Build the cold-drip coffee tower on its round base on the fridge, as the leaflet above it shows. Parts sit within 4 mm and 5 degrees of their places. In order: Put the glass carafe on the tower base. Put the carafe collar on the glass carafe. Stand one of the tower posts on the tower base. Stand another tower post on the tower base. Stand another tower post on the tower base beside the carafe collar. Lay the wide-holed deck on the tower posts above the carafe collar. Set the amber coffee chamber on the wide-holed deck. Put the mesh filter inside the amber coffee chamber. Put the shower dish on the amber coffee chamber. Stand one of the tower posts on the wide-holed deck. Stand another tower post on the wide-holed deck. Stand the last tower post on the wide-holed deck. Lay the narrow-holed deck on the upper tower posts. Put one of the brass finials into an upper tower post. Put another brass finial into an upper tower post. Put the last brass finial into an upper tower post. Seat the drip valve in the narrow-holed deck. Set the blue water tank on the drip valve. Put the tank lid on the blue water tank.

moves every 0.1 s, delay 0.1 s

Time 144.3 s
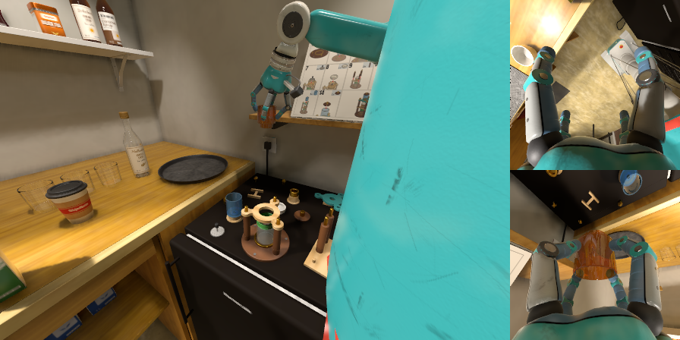C524 R508515388478589540407468520056t500466623i535500623m500535623r465500623e587483347 L399502259500600500553500585126t500573623i573500623m500427623r427500623e395461188 E442525

Ri488498497r512498497
Ri488498497r512498497
Ri488498497r512498497
Ri488498497r512498497
R501498499i488498497r512498497
R501504495i488498497r512498497
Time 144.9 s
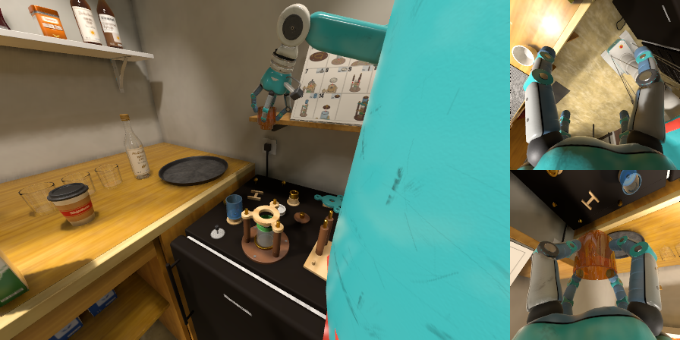C524 R508515388478589540407468520056t500466623i535500623m500535623r465500623e587483347 L399503259500600500554500584126t500573623i573500623m500427623r427500623e395462188 E442525

R500512489i488498497r512498497
R500521482i488498497r512498497
R501527478i488498497r512498497
R501532474i488498497r512498497
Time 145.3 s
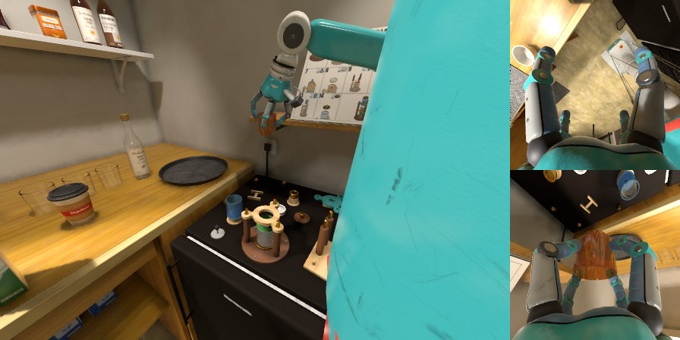C524 R508521384478589540407468520056t500466623i535500623m500535623r465500623e589486346 L399503259500600500554500584126t500573623i573500623m500427623r427500623e395462188 E442525

R501535472i488498497r512498497
R500535471i488498497r512498497
R500535471i488498497r512498497
R501536471i488498497m500489497r512498497
